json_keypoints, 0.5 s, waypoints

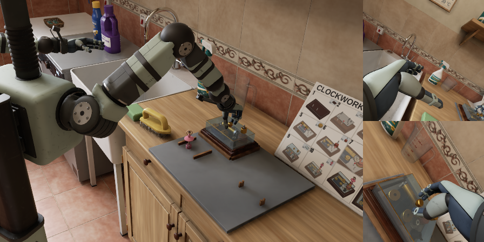R 556 -415 94, 7 0 -100, 97 -22 7, 30, tips 12 18 105, 20 60 106, 5 61 106, -9 34 55. L 534 201 271, 19 -97 -15, -98 -19 0, 81, tips 13 10 103, 18 -89 104, 3 -89 105, -11 -90 102. Base. Camera -514 -808 761, 75 42 -51, 50 -86 3
{"right": {"points": [547.6, -414.7, 213.7, 531.7, -409.6, 92.3, 580.1, -420.6, 95.7], "thumb": [12.2, 18.2, 104.6], "index": [19.6, 60.4, 105.7], "middle": [5.1, 60.8, 105.8], "ring": [-8.7, 33.5, 54.9]}, "left": {"points": [511.6, 317.9, 288.5, 484.7, 191.8, 271.0, 583.5, 211.0, 270.5], "thumb": [12.6, 10.3, 103.3], "index": [17.8, -89.0, 104.3], "middle": [3.3, -89.5, 105.3], "ring": [-10.6, -90.1, 102.1]}, "base": [0.0, 0.0, 0.000]}

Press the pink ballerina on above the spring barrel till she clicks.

{"right": {"points": [503.5, -415.1, 232.7, 489.6, -392.1, 113.1, 538.7, -400.5, 116.2], "thumb": [12.2, 17.6, 104.6], "index": [19.6, 60.5, 105.7], "middle": [5.0, 60.8, 105.7], "ring": [-8.7, 33.5, 55.1]}, "left": {"points": [511.8, 318.4, 288.2, 485.0, 192.3, 270.7, 583.7, 211.4, 270.4]}}
